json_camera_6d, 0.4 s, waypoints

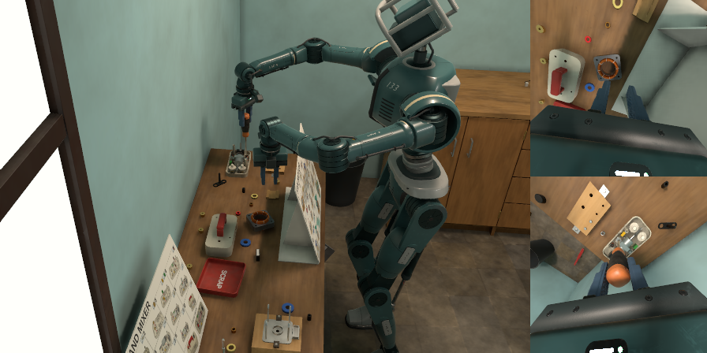R -78 -217 2205, -1 82 58, -60 45 -66, 32. L 14 13 1913, -2 82 58, 100 -3 8, 30. Base. Camera 1275, 2 -82 -56
{"right": {"position": [-0.078, -0.217, 2.205], "rotation": [0.799, 0.357, -0.484, -0.601, 0.455, -0.657], "gripper": 0.032}, "left": {"position": [0.014, 0.013, 1.913], "rotation": [-0.089, -0.574, 0.814, 0.996, -0.035, 0.085], "gripper": 0.030}, "base": [0.000, 0.000, 0.000]}

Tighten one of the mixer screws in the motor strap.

{"right": {"position": [-0.076, -0.214, 2.208], "rotation": [-0.029, 0.578, -0.816, -0.999, -0.028, 0.016], "gripper": 0.000}, "left": {"position": [0.014, 0.014, 1.914], "rotation": [-0.089, -0.574, 0.814, 0.996, -0.035, 0.084], "gripper": 0.030}, "base": [0.000, 0.000, 0.000]}
